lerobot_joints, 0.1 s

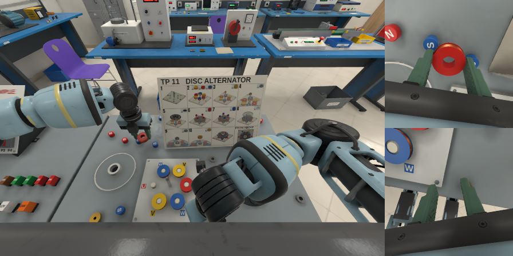R joints 98 18 -94 137 71 -96 93, 249 -40 60, 1 1 -100, 44 -90 -1, 36. L joints 112 41 -99 96 86 -79 55, 528 217 57, 1 0 -100, 0 -100 0, 47. Torso joints 415. Base. Head 0 50. Camera 187 0 517, 64 0 -77, 0 -100 0
{"right_j1.pos": 97.7, "right_j2.pos": 17.5, "right_j3.pos": -93.7, "right_j4.pos": 136.9, "right_j5.pos": 70.9, "right_j6.pos": -96.0, "right_j7.pos": 92.8, "right_grip.pos": 33, "left_j1.pos": 112.3, "left_j2.pos": 40.9, "left_j3.pos": -99.1, "left_j4.pos": 95.9, "left_j5.pos": 85.5, "left_j6.pos": -78.8, "left_j7.pos": 55.5, "left_grip.pos": 42, "t1.pos": 414.8, "forward.pos": 0.0, "left.pos": 0.0, "turn_left.pos": 0.0, "pan.pos": 0.0, "tilt.pos": 49.9}

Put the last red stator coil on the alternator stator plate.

{"right_j1.pos": 97.2, "right_j2.pos": 23.4, "right_j3.pos": -96.5, "right_j4.pos": 142.3, "right_j5.pos": 68.7, "right_j6.pos": -95.0, "right_j7.pos": 88.9, "right_grip.pos": 33, "left_j1.pos": 112.4, "left_j2.pos": 43.4, "left_j3.pos": -99.7, "left_j4.pos": 109.4, "left_j5.pos": 83.5, "left_j6.pos": -79.6, "left_j7.pos": 66.7, "left_grip.pos": 33, "t1.pos": 415.0, "forward.pos": 0.1, "left.pos": 0.0, "turn_left.pos": 0.0, "pan.pos": 0.0, "tilt.pos": 49.9}
